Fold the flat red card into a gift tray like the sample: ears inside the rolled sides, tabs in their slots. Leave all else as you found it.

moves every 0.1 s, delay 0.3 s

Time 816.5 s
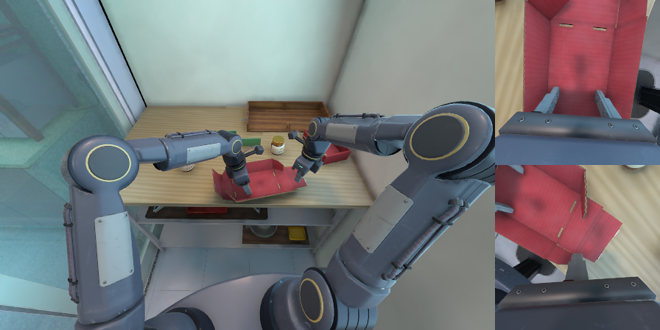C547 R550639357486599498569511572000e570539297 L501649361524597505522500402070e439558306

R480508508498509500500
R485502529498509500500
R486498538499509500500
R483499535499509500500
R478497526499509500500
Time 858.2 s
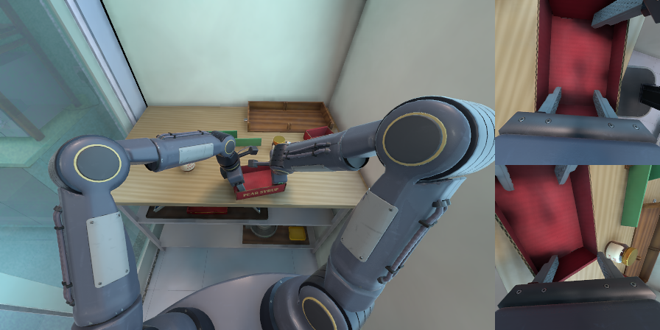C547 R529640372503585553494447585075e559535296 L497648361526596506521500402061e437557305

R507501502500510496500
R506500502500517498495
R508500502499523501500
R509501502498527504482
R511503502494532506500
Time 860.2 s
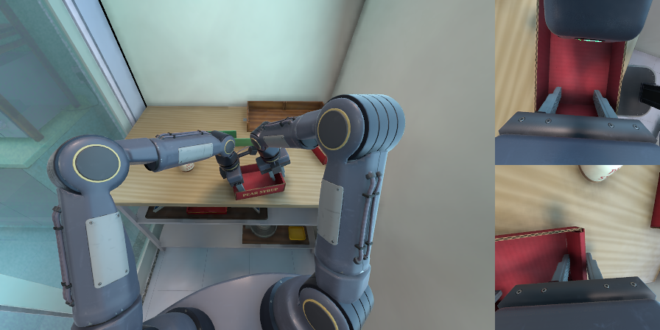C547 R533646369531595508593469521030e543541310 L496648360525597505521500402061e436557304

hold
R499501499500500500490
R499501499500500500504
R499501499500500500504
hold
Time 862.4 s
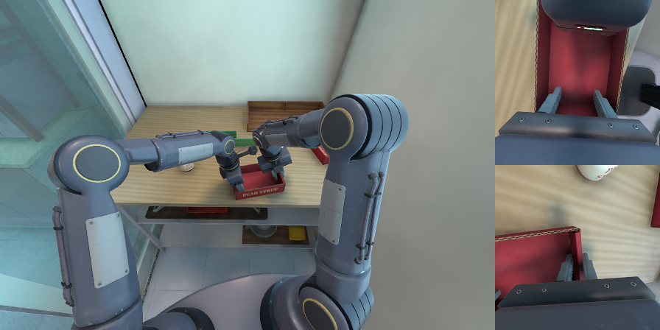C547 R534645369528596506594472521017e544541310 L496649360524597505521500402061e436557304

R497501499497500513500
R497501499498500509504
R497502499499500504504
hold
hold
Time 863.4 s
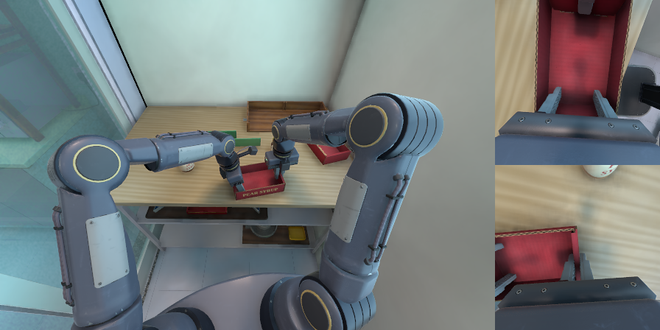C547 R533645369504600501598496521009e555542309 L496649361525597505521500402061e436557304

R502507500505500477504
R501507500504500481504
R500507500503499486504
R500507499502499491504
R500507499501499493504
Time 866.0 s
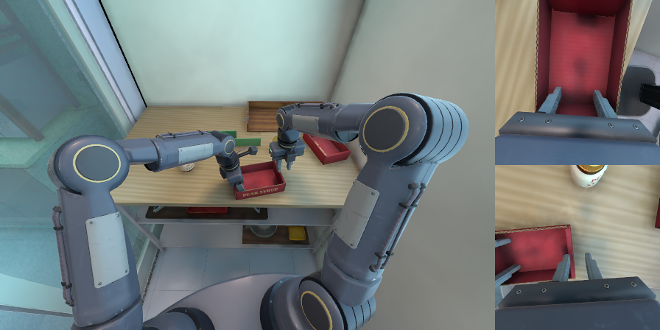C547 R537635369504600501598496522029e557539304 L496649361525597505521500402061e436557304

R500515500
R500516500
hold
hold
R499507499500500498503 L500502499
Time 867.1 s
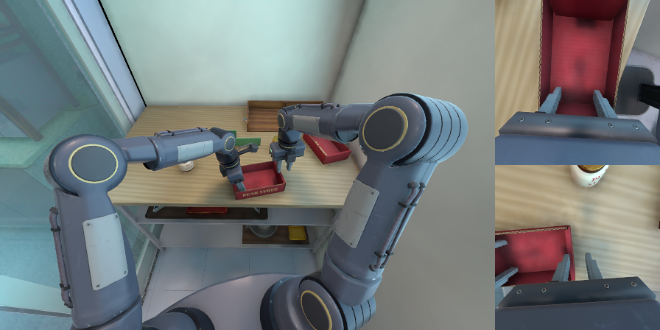C547 R536635369503600500598497522036e557539303 L496643360524597505521500402062e436555301

R529477506500500500528 L467467492500500500513
R528482505 L466474492
R522489503 L473483493
R512495502 L485493496
L494498498
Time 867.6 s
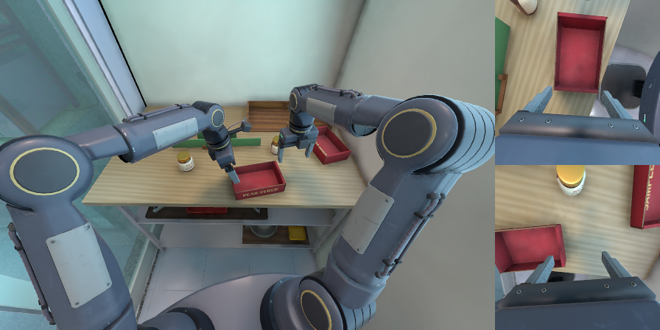C547 R545621371504600501598496522099e561537298 L488622358524597506521500402100e430547292

hold
hold
hold
hold
hold
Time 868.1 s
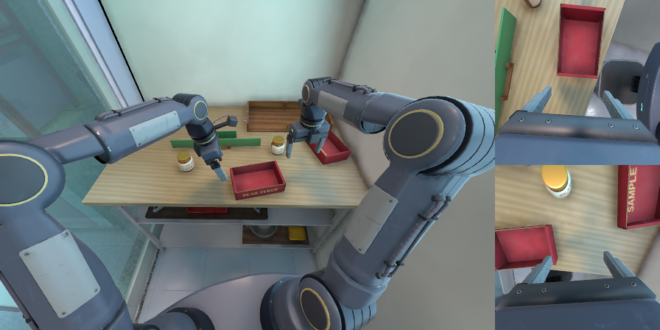C547 R551618372503600501598496522100e563537297 L481617357524597505521500402100e426546288

hold
hold
hold
hold
hold
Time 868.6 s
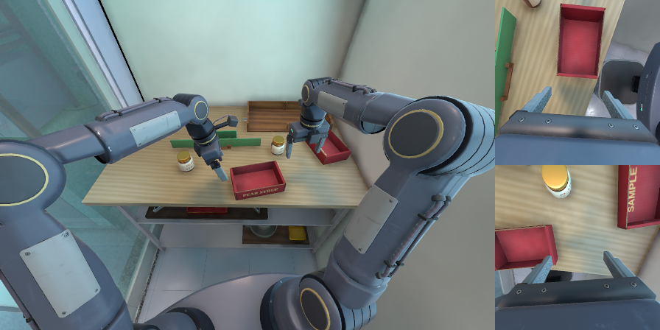C547 R551618372504600501598496522100e563537297 L481617357524597505521500402100e426546288

hold
hold
hold
hold
hold
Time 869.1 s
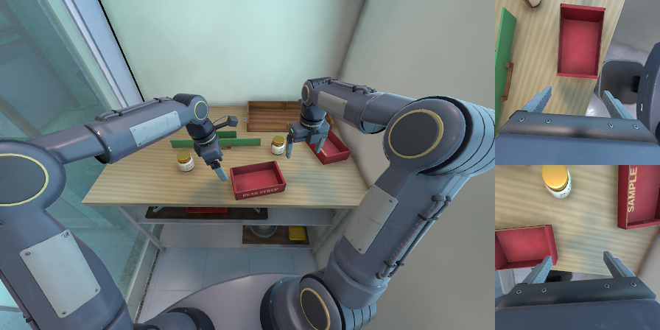C547 R551618372504600501598496522100e563537297 L481617357524597505521500402100e426546288

done
